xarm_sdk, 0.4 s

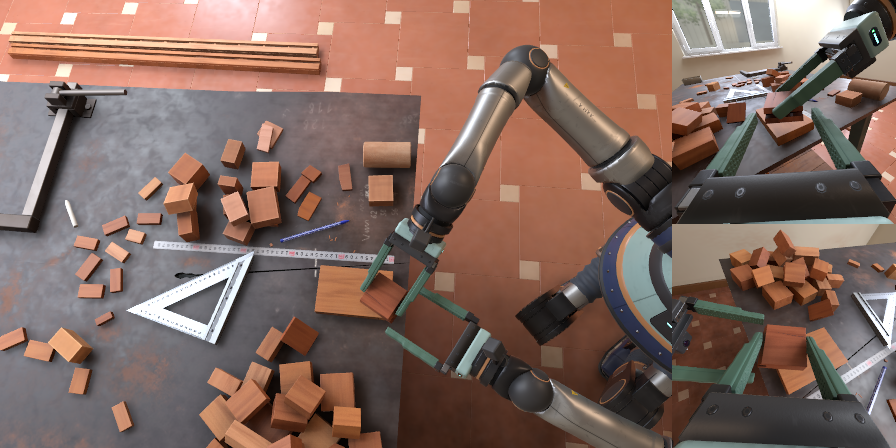R 538 -368 88, 77 18 -61, 28 -96 7, 63. L 524 -324 77, 28 -95 -9, -96 -28 -1, 80. Camera 661 -212 978, -15 -33 -93, -78 62 -10
right.set_servo_cartesian([538.2, -368.2, 88.4, 173.8, -52.4, 21.1])
right.set_gripper_position(667)
left.set_servo_cartesian([523.8, -324.4, 76.6, -173.7, -84.7, -79.8])
left.set_gripper_position(850)

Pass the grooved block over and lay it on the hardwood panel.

right.set_servo_cartesian([538.1, -368.2, 88.6, 173.8, -52.5, 21.1])
right.set_gripper_position(609)
left.set_servo_cartesian([530.2, -343.7, 73.7, -173.1, -84.7, -80.2])
